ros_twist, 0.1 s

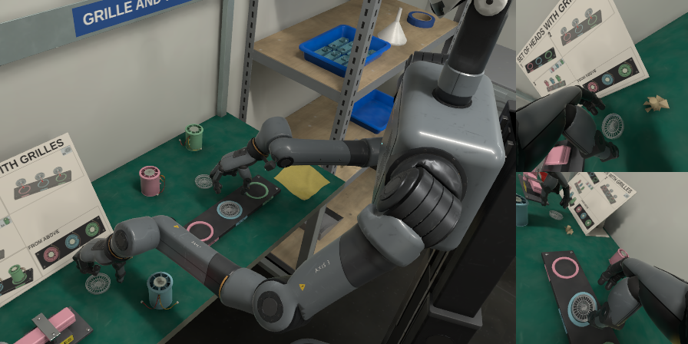R 478 -171 96, -1 5 -100, 99 16 -1, 53, tips 17 12 124, 27 82 125, 6 82 125, -13 40 67. L 681 180 62, 2 1 -100, -100 8 -2, 69, tips 17 -4 124, 27 -89 125, 6 -90 125, -13 -41 67. Camera 221 815 1042, 14 -75 -65, -96 -27 10

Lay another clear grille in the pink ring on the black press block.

right_twist: {linear: {x: 0.000, y: 0.000, z: 0.000}, angular: {x: 0.00, y: 0.00, z: 0.00}}
right_gripper: {position: 0.053}
right_thumb: {thumb_x: 0.000, thumb_y: 0.000, thumb_z: 0.000}
right_index: {index_x: 0.000, index_y: 0.000, index_z: 0.000}
right_middle: {middle_x: 0.000, middle_y: 0.000, middle_z: 0.000}
right_ring: {ring_x: 0.000, ring_y: 0.000, ring_z: 0.000}
left_twist: {linear: {x: 0.040, y: -0.005, z: -0.079}, angular: {x: 0.00, y: 0.00, z: 0.00}}
left_gripper: {position: 0.062}
left_thumb: {thumb_x: 0.000, thumb_y: 0.000, thumb_z: 0.000}
left_index: {index_x: 0.000, index_y: 0.000, index_z: 0.000}
left_middle: {middle_x: 0.000, middle_y: 0.000, middle_z: 0.000}
left_ring: {ring_x: 0.000, ring_y: 0.000, ring_z: 0.000}
